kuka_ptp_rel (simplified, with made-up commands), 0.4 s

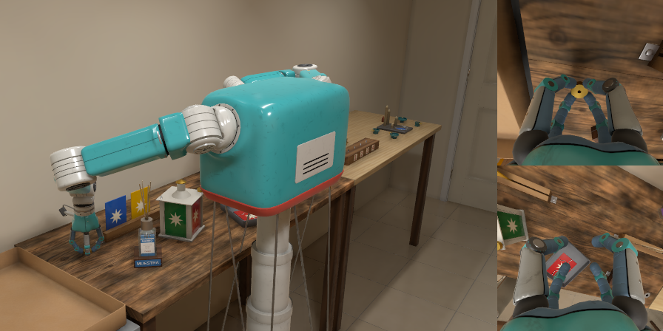R joints 68 68 -67 124 -109 78 5, 435 -248 266, 30 3 -95, -35 -92 -14, 50, tips 0 -32 123, 32 0 123, 0 32 123, -32 0 122. L joints 53 56 -80 85 -106 61 10, 455 336 38, 2 -1 -100, 83 -55 2, 20, tips 0 15 123, 17 0 122, 0 -18 122, -17 0 122. Torso joints 614. Base. Camera -800 1154 829, 58 -74 -33, -78 -62 3

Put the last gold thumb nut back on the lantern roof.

R: PTP_REL {A1 -0.08, A2 -0.04, A3 -0.06, A4 -0.04, A5 -0.12, A6 -0.07, A7 0.00}
R: GRIP(50.2)
L: PTP_REL {A1 2.22, A2 11.61, A3 3.94, A4 21.04, A5 -10.36, A6 1.81, A7 32.53}
L: GRIP(4.7)
